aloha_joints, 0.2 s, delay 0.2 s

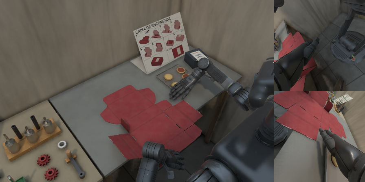R joints 39 32 -13 58 74 -91 -84, 507 -329 842, 1 6 -100, 20 98 6, 30, tips 56 104 75, 27 144 97, 4 154 102, -17 145 97, -40 123 85. L joints 13 36 -39 131 56 -91 -39, 230 109 856, 3 18 -98, 16 97 18, 27, tips 56 -104 74, 26 -137 104, 4 -153 102, -18 -145 97, -40 -123 85. Torso joints 351. Base. Camera -52 499 1838, 55 -44 -71, -62 -78 0
[0.222, 0.631, -0.687, 2.293, 0.983, -1.593, -0.689, 0.28, 0.056, -0.104, 0.074, 0.026, -0.137, 0.104, 0.004, -0.153, 0.102, -0.018, -0.145, 0.097, -0.040, -0.123, 0.085, 0.674, 0.567, -0.223, 1.007, 1.288, -1.585, -1.469, 0.31, 0.056, 0.104, 0.075, 0.027, 0.144, 0.097, 0.004, 0.154, 0.102, -0.017, 0.145, 0.097, -0.040, 0.123, 0.085, 0.351, 0.000, 0.000, 0.000]

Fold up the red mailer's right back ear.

[0.173, 0.632, -0.717, 2.217, 0.927, -1.508, -0.758, 0.29, 0.056, -0.104, 0.074, 0.026, -0.143, 0.097, 0.004, -0.154, 0.102, -0.018, -0.145, 0.098, -0.040, -0.123, 0.085, 0.672, 0.551, -0.230, 0.966, 1.279, -1.559, -1.503, 0.31, 0.056, 0.104, 0.075, 0.027, 0.143, 0.097, 0.004, 0.153, 0.102, -0.017, 0.145, 0.097, -0.040, 0.123, 0.086, 0.351, 0.000, 0.000, 0.000]
